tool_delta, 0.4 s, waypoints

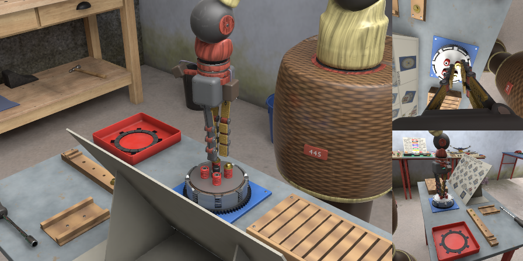R 24 515 838, 1 100 1, 49 -1 87, 16. Camera 620, -2 49 87, 100 3 0

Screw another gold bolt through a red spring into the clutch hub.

R500500508500500425500
